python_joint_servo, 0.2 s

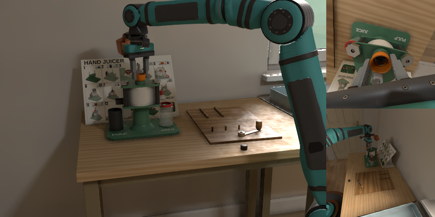R joints -37 13 80 0 87 17, 640 442 239, 0 0 -100, -35 94 0, 42. Camera -672 712 505, 92 -25 -29, -27 -96 -3
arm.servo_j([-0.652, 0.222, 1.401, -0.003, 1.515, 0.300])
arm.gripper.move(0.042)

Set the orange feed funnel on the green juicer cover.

arm.servo_j([-0.653, 0.221, 1.408, -0.003, 1.508, 0.300])
arm.gripper.move(0.036)
